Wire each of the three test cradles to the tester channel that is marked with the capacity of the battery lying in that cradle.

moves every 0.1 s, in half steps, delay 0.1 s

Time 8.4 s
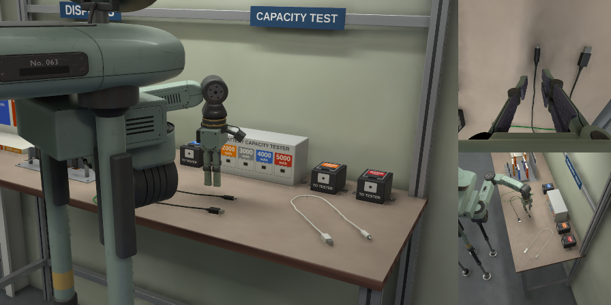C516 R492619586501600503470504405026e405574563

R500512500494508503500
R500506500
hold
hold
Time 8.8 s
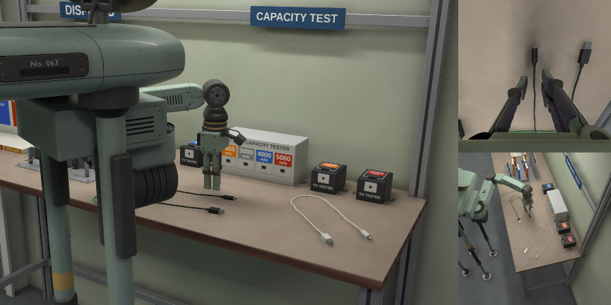C516 R492621587500600500465500406026e406572564

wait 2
R507502496
R517506492
R530512489500502500500
R537518488
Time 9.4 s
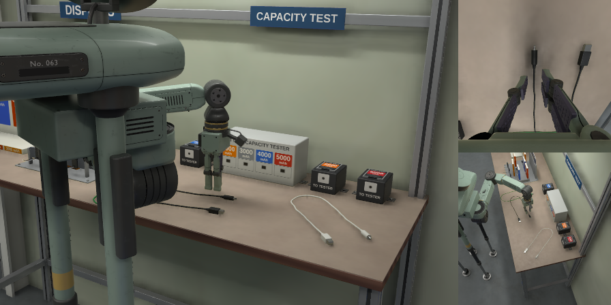C516 R494622586500600500465500406026e407572564

R529524490
R514526495
R504522499
R501516499
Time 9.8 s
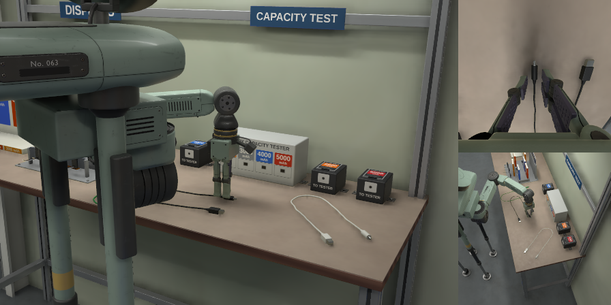C516 R499626584500600500464500407026e411573567

R500508500
hold
hold
R500500500501500501474
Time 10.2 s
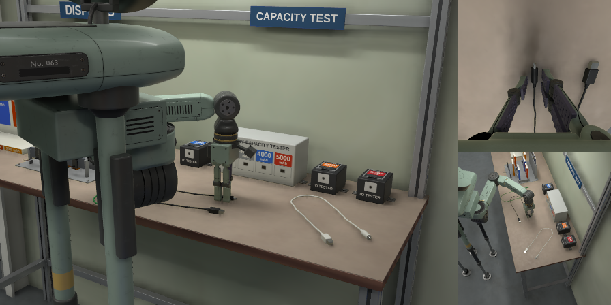C516 R500628584500600500464500407026e411574568

hold
hold
hold
hold
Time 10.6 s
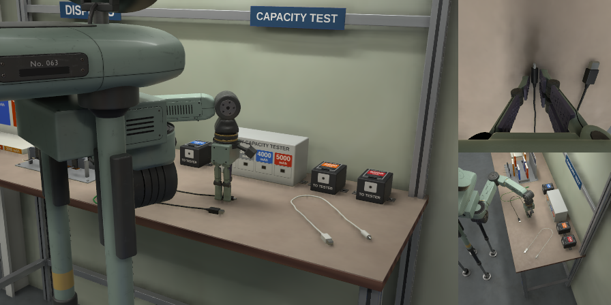C516 R500628584500600500464500407014e411574568

hold
hold
hold
hold
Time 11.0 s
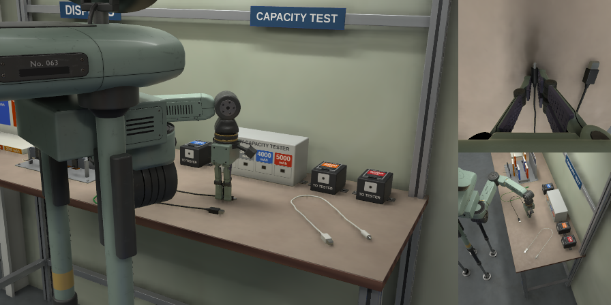C516 R500628584500600500464500407011e411574568

hold
R500488500502498496500
R501474499505494493500
R506458497508486490500
R514450498511480488500
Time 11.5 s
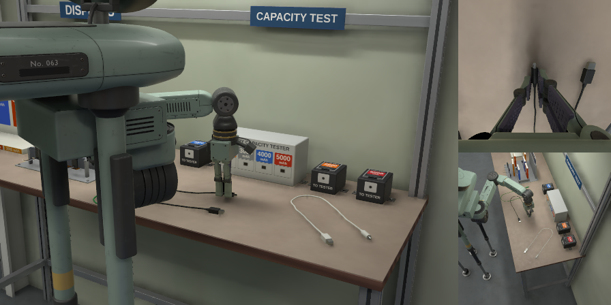C516 R500625584503600503467504406011e410573567

R530454497512476481500
R547466495512474478500
R560476495514474477500
R565484495514474477500
